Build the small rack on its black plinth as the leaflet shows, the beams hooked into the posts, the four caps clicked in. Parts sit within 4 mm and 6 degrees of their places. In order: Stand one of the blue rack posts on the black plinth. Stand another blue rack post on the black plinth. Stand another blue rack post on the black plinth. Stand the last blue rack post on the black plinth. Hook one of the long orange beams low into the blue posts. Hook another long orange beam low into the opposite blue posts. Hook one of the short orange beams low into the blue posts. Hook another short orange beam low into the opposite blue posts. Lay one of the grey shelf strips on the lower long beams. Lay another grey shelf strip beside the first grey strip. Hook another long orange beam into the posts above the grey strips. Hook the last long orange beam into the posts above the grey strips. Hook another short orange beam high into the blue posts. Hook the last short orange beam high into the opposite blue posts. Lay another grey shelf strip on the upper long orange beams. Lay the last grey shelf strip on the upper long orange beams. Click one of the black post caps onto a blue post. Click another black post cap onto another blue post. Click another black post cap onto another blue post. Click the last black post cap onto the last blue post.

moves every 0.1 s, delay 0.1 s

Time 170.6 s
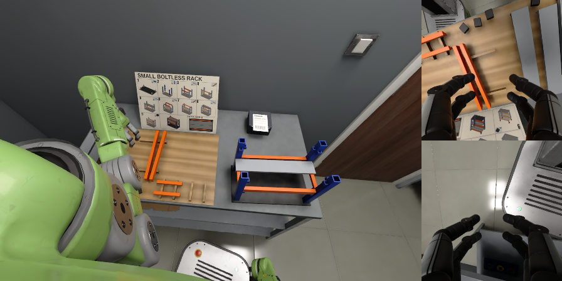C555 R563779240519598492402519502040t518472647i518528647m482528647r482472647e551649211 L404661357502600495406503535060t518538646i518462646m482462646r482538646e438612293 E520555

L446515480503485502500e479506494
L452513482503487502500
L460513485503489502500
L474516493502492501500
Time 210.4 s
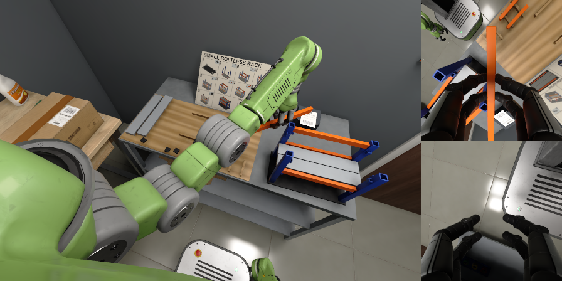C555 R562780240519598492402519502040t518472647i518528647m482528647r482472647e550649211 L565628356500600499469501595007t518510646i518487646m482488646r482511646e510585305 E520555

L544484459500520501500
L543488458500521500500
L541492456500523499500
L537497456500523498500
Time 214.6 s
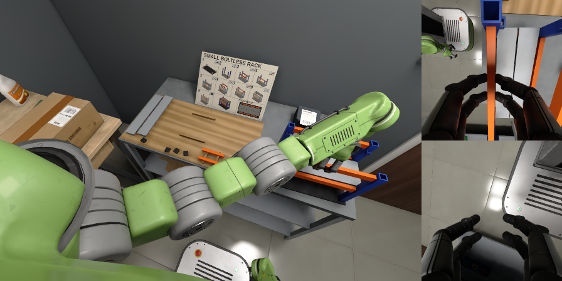C555 R562780240519598492402519502040t518472647i518528647m482528647r482472647e550649212 L597645323500600498532502595008t519511646i518486646m482487646r482512646e528588291 E520555

Lt500493497i500512496m500511496r500490497
Lt500501500i500499500m500499500r500501500
Lt500501500r500501500
Lt500501500i500499500m500499500r500501500
Lt500502500i500498500m500498500r500502500
Lt500506500i500495500m500495500r500506500
Lt500509500i500493500m500492500r500508500
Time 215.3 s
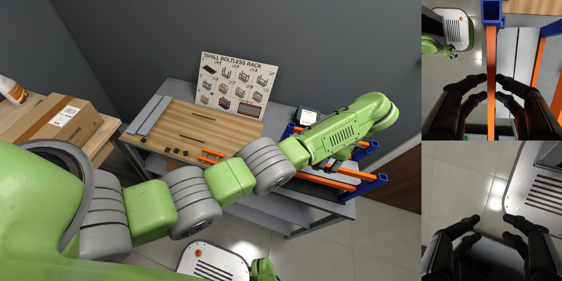C555 R562780240519598492402519502040t518472647i518528647m482528647r482472647e550649212 L597645323499600498532502595014t519514646i518484647m482485646r482514647e527589291 E520555

Lt500507500i500495500m500495500r500506500
Li500498500
hold
L499492500
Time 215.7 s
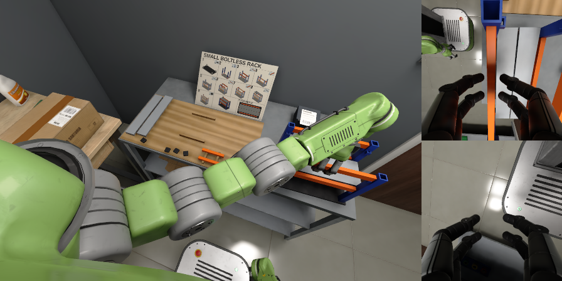C555 R562780240519598492402519502040t518472647i518528647m482528647r482472647e550649212 L597645323499600498532502595027t519521646i518479647m482479646r482521647e527589291 E520555

L499484500t500500501
L498474500
L494468502500501501500t500499500i500502500m500502500r500498500
L483473511500503501500t500497499i500505499m500504499r500496499e492485506
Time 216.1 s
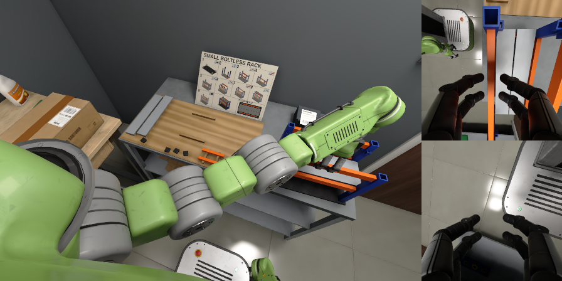C555 R562780240519598492402519502040t518472647i518528647m482528647r482472647e550649212 L596637323500600498532502595027t519521647i518479647m482479646r482521647e527583291 E520555

Re500501498 L470484521499505500500t500492498i500512497m500511497r500488497e482494510
L458496530498506500500t500498499i500503499m500502499r500497499
L450503534499505500500t500495499i500507498m500507498r500492498
L447507534t500503501i500494502m500495502r500506502
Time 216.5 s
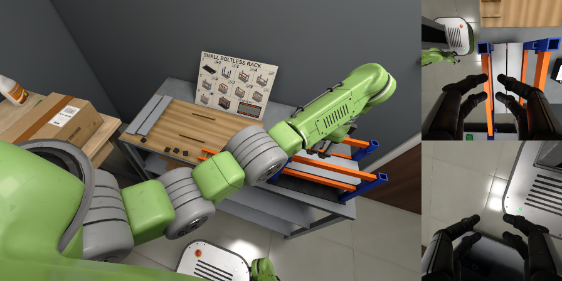C555 R562779240519598492402519502040t518472647i518528647m482528647r482472647e550649211 L583631333500600497539503592014t519516645i518486645m482485645r482514645e516584296 E520555

L446511532499500501500
L446514529499499501500
L445517527500498501500
L445520525500496501500i500499500r500501500
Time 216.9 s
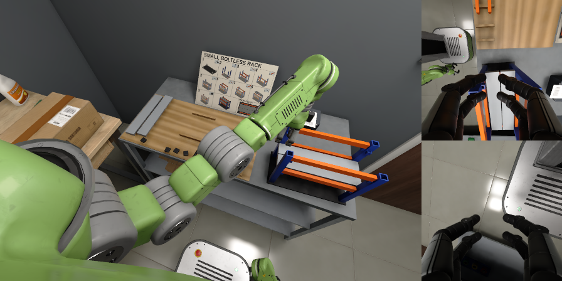C555 R562779240519598492402519502040t518472647i518528647m482528647r482472647e551649211 L560637347500600496539503592021t519519646i518481647m482482646r482519647e502591299 E520555

L446522523500496501500
L446526520500497501500
L447529518501497500500e471519497
L449532515501497500500
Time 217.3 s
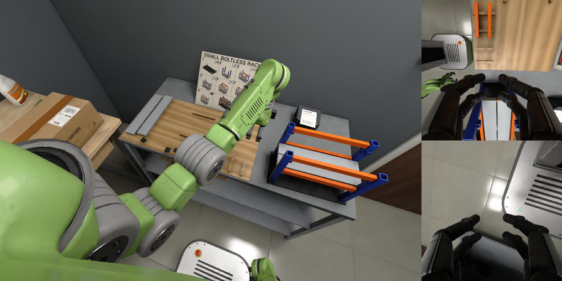C555 R563779240519598492402519502040t518472647i518528647m482528647r482472647e551649211 L537647357500600496534503594022t519519646i518481647m482481646r482519647e489600299 E520555

L451534512501498501500
L453536510502499501500
L456537509502501501500
L463534507
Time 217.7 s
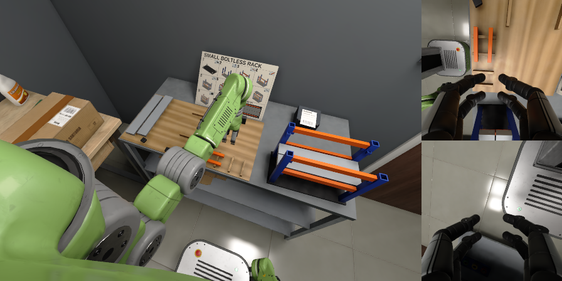C555 R563779240519598492402519502040t518472647i518528647m482528647r482472647e551649211 L516662362501600498532501595022t519519646i518481647m482481646r482519647e478610296 E520555

L469531505501502500500
L477528503
L485524501501501501500
L492518500
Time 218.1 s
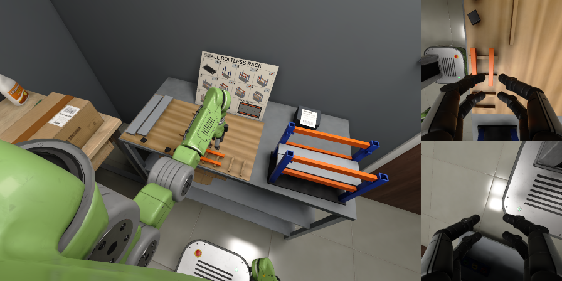C555 R563779240519598492402519502040t518472647i518528647m482528647r482472647e551649211 L504676365500600499534501594022t519519646i518481647m482481646r482519647e474616294 E520555

L498513499501500500500
hold
L500501498
hold
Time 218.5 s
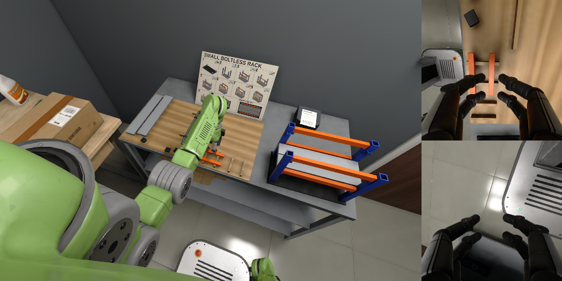C555 R563779240519598492402519502040t518472647i518528647m482528647r482472647e551649211 L503681365500600500535500594022t519519646i518481647m482481646r482519647e473618294 E520555

hold
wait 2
L500500500
L501500500
hold
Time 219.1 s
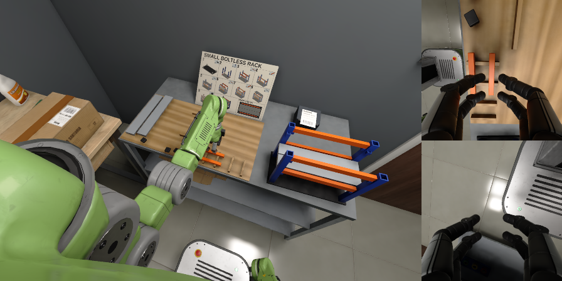C555 R563779240519598492402519502040t518472647i518528647m482528647r482472647e551649211 L503681365500600500534500594022t519519646i518481647m482481646r482519647e473618294 E520555

hold
hold
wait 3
L500506498
L499513498
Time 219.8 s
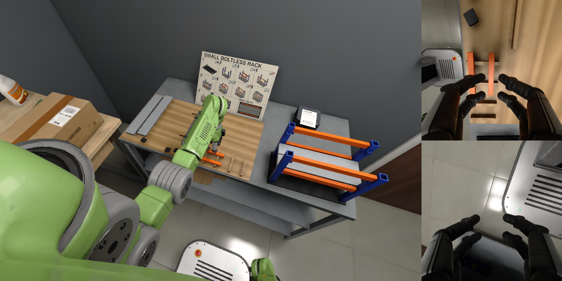C555 R563779240519598492402519502040t518472647i518528647m482528647r482472647e551649211 L503681365500600500534500594022t519519646i518481647m482481646r482519647e473618294 E520555

L499518498
L499519499
L500518499
L500515499
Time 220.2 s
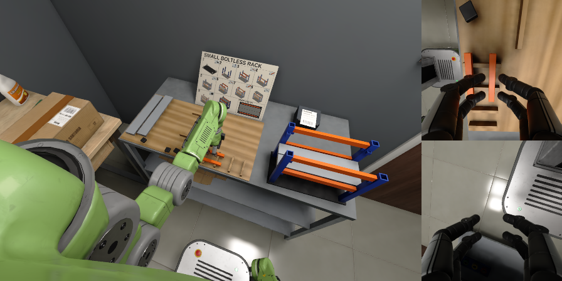C555 R563779240519598492402519502040t518472647i518528647m482528647r482472647e551649211 L503689364500600500535501594022t519519646i518481647m482481646r482519647e473621294 E520555

L500512499
L499510499
L499505499
hold
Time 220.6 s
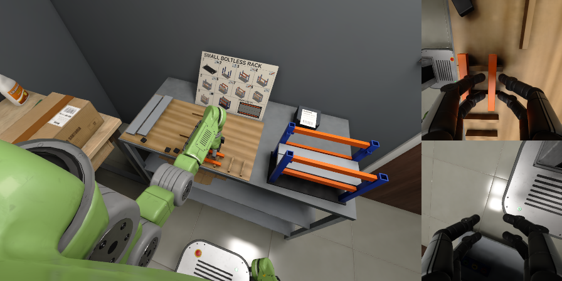C555 R563779240519598492402519502040t518472647i518528647m482528647r482472647e551649211 L503695364500600500535500594022t519519646i518481647m482481646r482519647e473623294 E520555

hold
Lt500496500i500505500m500505500r500495500
hold
Lt500496500i500505500r500495500
